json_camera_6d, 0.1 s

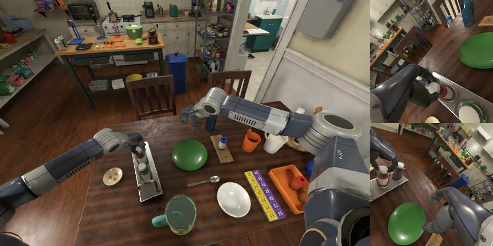R 16 16 670, 0 70 71, -58 -58 57, 56, tips 15 11 125, 24 82 126, 6 83 126, -10 40 66, -22 39 60. L -233 129 710, -1 71 71, -13 70 -70, 24, tips 16 -27 124, 24 -66 125, 7 -67 125, -10 -40 60, -21 -39 55. Base. Camera 778, 0 -70 -71
{"right": {"position": [0.016, 0.016, 0.670], "rotation": [-0.812, 0.412, -0.413, -0.583, -0.578, 0.571], "gripper": 0.056, "thumb": [0.015, 0.011, 0.125], "index": [0.024, 0.082, 0.126], "middle": [0.006, 0.083, 0.126], "ring": [-0.010, 0.040, 0.066], "little": [-0.022, 0.039, 0.060]}, "left": {"position": [-0.233, 0.129, 0.710], "rotation": [0.992, 0.097, -0.084, -0.128, 0.701, -0.702], "gripper": 0.024, "thumb": [0.016, -0.027, 0.124], "index": [0.024, -0.066, 0.125], "middle": [0.007, -0.067, 0.125], "ring": [-0.010, -0.040, 0.060], "little": [-0.021, -0.039, 0.055]}, "base": [0.000, 0.000, 0.000]}

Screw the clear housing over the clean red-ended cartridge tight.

{"right": {"position": [0.017, 0.016, 0.670], "rotation": [-0.812, 0.411, -0.414, -0.583, -0.578, 0.570], "gripper": 0.056, "thumb": [0.015, 0.011, 0.125], "index": [0.024, 0.082, 0.126], "middle": [0.006, 0.083, 0.126], "ring": [-0.010, 0.040, 0.066], "little": [-0.021, 0.039, 0.060]}, "left": {"position": [-0.233, 0.129, 0.710], "rotation": [0.894, 0.317, -0.316, -0.447, 0.633, -0.632], "gripper": 0.009, "thumb": [0.020, -0.067, 0.105], "index": [0.021, -0.044, 0.117], "middle": [0.006, -0.047, 0.116], "ring": [-0.010, -0.041, 0.058], "little": [-0.021, -0.040, 0.053]}, "base": [0.000, 0.000, 0.000]}
